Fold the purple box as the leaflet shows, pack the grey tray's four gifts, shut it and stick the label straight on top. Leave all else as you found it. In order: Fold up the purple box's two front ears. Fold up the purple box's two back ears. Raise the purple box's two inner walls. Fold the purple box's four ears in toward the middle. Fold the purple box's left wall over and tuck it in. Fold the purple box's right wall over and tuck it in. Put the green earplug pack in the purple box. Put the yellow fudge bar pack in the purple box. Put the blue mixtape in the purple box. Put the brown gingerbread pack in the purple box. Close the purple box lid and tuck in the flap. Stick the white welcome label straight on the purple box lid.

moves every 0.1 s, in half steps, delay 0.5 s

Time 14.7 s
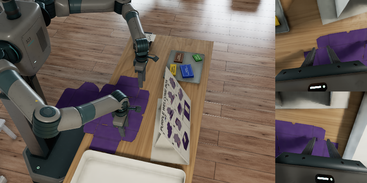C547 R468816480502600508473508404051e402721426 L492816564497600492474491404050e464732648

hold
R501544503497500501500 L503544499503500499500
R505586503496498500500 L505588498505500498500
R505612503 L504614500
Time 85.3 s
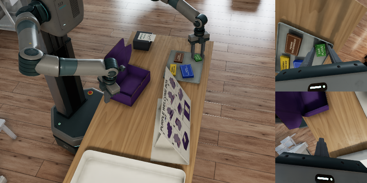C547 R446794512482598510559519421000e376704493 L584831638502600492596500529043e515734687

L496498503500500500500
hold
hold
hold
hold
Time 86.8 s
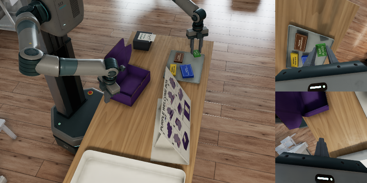C547 R445794512482598510559519421000e376704493 L578817634502600492599499514042e517723697

L424478464499550502500
L424484464499550502500
L425488462500550500500
L425490462500552500500
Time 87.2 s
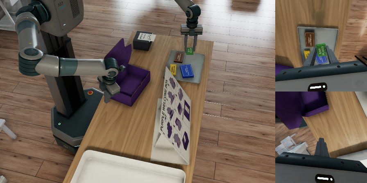C547 R446794512482598510559519421000e376704493 L566808628500600492599499487042e517716700

L423492461500552500500e501492473
L422492463501550503500
L422492463501550503500
L424492464499550502500
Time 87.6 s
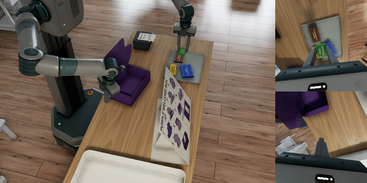C547 R445794512482598510559519421000e376704493 L554804622497600492592500460042e517714700

L424492464500550500500
L426492465500550500500
L424492464500550500500
L424492459500550500500e498496453
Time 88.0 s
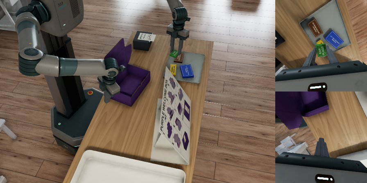C547 R445794512482598510559519421000e376704493 L542803616495600494576500435042e517713697

L421494453499550502500e497498446
L419494445499550502500e495496434
L414496433499550502500
L408500418500550500500
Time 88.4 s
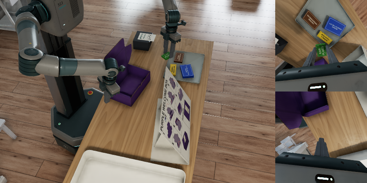C547 R445794512482598510559519421000e376704493 L530802609493600495555500417042e517712693

L405500406500550500500
L403502398500548500500
L402502395500548500500e468510378
L400504394498548499500e462510377
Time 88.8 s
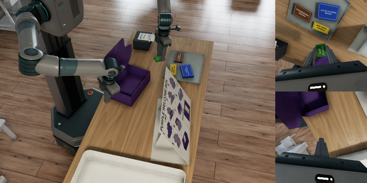C547 R445794512482598510559519421000e376704493 L518801601492600497530500405042e516711684

L402502395498548499500e455512373
L402502395498548499500e448514377
L402504395497548501500e442520376
L404512396497546501500e436522379
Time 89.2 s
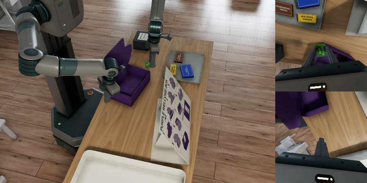C547 R445794512482598510559519421000e376704494 L503802586491600500503501400042e513713666

L417540410497540501500e435540392
L433574430498532499500
L459606458498520499500
L478624481
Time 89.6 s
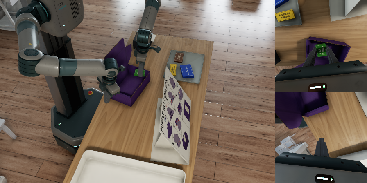C547 R445794512482598510559519421000e376704493 L487803569492600503476501403042e505714646

L493620496
L498604504e480568487
L498568504e485544490
hold
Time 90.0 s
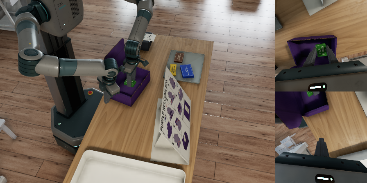C547 R445794512482598510559519421000e376704494 L474810554492600505455501411042e495722631

hold
hold
hold
hold
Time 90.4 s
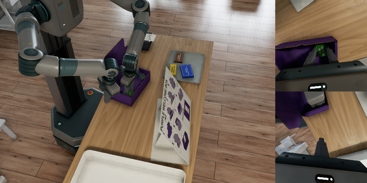C547 R446794512482598510559519421000e376704494 L473829553492600504453500412042e492734629

L501454503500500500510
L501406503500500500509
L507366508e522420514
L512360520e526412523
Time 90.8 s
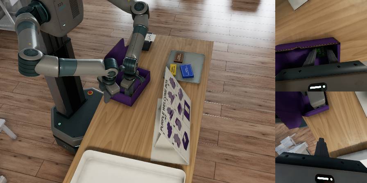C547 R445794512482598510559519421000e376704494 L472831553492600504453500412042e491734629

L535382549500496500500
L558414577500492500500
L580448600502488501500
L590470612501488503500e561480610
L594486617502488501500e555486614
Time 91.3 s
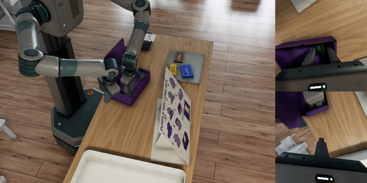C547 R445794512482598510559519421000e376704494 L473818553493600504453500412051e495723631

L594490617500488500500e548488612
L595494615500486500500e542496611
Re505502503 L598496612500484500500e536498610
L606500607502482501500e528502604
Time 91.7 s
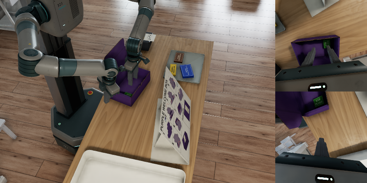C547 R445794512482598510559519421000e376704494 L482804564493600504456500410051e504716646

L614506600502480501500e521508591
L621508592502478501500e515508581
L624512585500476500500e511512572
L625514584501474498500e509518559
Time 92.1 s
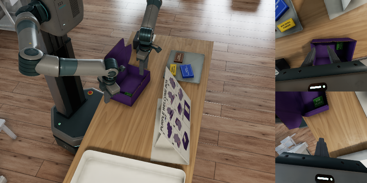C547 R445794512482598510559519421000e376703493 L498803582492600503463500407051e512714665

L619512578501476498500e506518549
L585508557501482498500e504512530
L546504532
hold
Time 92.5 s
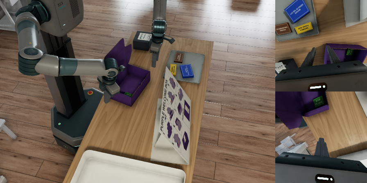C547 R445794512482598510559519421000e376703494 L517804598491600502474500403051e516714680

L503498504
hold
hold
hold
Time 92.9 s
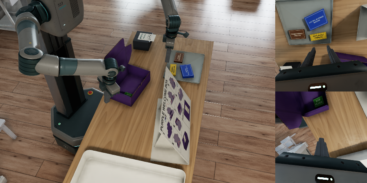C547 R446794512482598510559519421000e376703494 L535806609491600501486500401051e516716687

L515536497500500500540
L529574493500500500540
L533608490500500500540
L528618495500502500524e489574453
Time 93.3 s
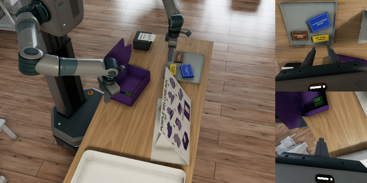C547 R445794512482598510559519421000e376703494 L536806609492600502487500401051e516716688

L515604497
L506582501
L501548503
hold
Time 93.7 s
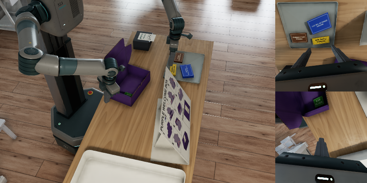C547 R445794512482598510559519421000e376703494 L539815608491600502487500401102e516722684

hold
hold
hold
hold
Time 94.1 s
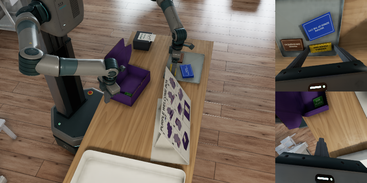C547 R446794512482598510559519421000e376703494 L541830608491600502486501401115e515731679

L497498501498500499460
L497498501498500499460
L497498501500500500460
L499498502500500500490
L499498502500500500490
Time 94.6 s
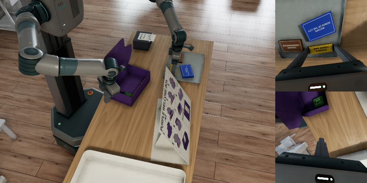C547 R445794512482598510559519421000e376703494 L542831608491600502486501401115e514732679

L499498502500500500490
hold
hold
hold
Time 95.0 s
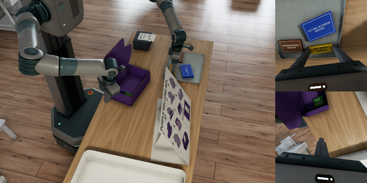C547 R445794512482598510559519421000e376703494 L541831608491600501486500401099e514732679

hold
L492456498
L482414495498502499500
L465382485498506499500e509430509
L443378479500510500500
L423392465502514501500
L406410459502516501500
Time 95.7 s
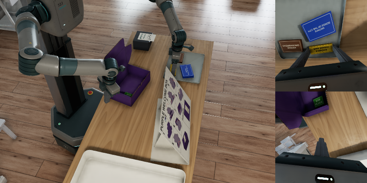C547 R445794512482598510559519421000e376703494 L541830608491600502486501401099e515731680

L392434451501520503500
Re510504503 L384454446501522503500e492474455
L377470442501524503500e489478444
Re506510501 L377478438500522500500
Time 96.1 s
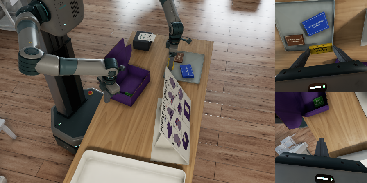C547 R445794512482598510559519421000e376703494 L534812604492600501482500402099e516720682

L378486432500522500500
L383494426500520500500
L389506420499520502500
L396520419499518502500e467522401
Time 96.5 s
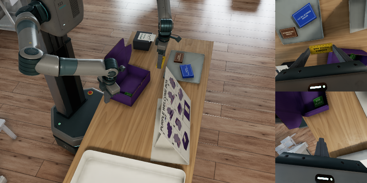C547 R445794512482598510559519421000e377703494 L517803596492600503470500404099e515714676

Re508504502 L413550430499516502500e467536409
L435580449e469552427
L459610471498506499500
L482622488
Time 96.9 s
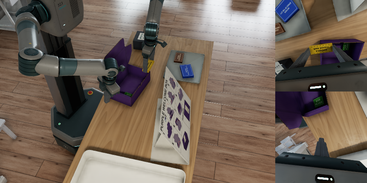C547 R445794512482598510559519421000e376704494 L498802584493600504459501409099e512713663

L492618498
L499598502
L499564502
hold
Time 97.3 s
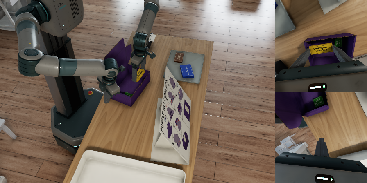C547 R445794512482598510559519421000e376703494 L486813574492600505453501412099e507720651

hold
L498500504500500500500
hold
hold
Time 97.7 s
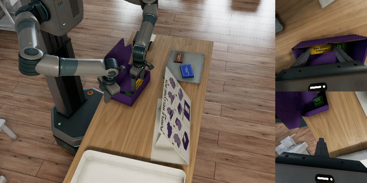C547 R445794512482598510559519421000e376703494 L485830573493600505452500412099e504732649

L500456504500500500510
L500412504500500500509
L504372505e516426513
L509366512500496500500e517420523
L534382530500490500500e521428536
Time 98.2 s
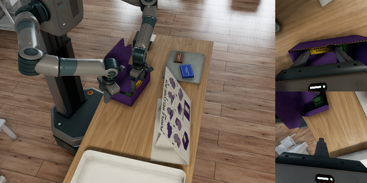C547 R445794512482598510559519421000e376703494 L485831573493600505452501412099e504732648

L562406549499482502500e529442561
L588440568501476503500
L603464578499474502500
L612482579500472500500
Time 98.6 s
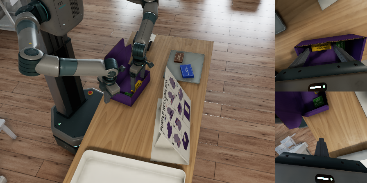C547 R445794512482598510559519421000e376703494 L485819574493600504452500412108e507723651

L618492575500470500500
L624498565500470500500e515506556
L628504558502470501500e509506541
L631506548501470498500
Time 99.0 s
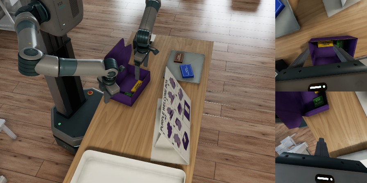C547 R445794512482598510559519421000e377703494 L495804581492600503461500408108e512715663

L634506543501470498500
L633508540501472498500
L633508540501472498500
L633510540499472497500
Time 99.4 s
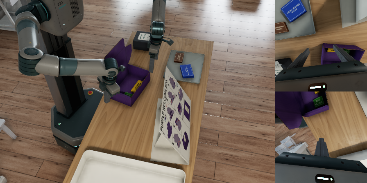C547 R445794512482598510559519421000e376703493 L515803592491600502477500403108e515715674

L628510537499472497500
L592506527499480497500
hold
L517500507
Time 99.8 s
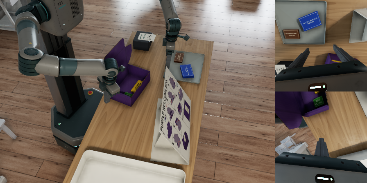C547 R445794512482598510559519421000e376703493 L536804598491600501493500400108e515718676

hold
hold
hold
hold
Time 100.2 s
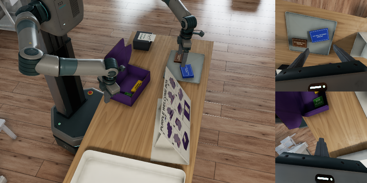C547 R446794512482598510559519421000e376703493 L555806603491600499507500400108e514721673

hold
L515536501500500500519e490524460
L531574501
L536608501
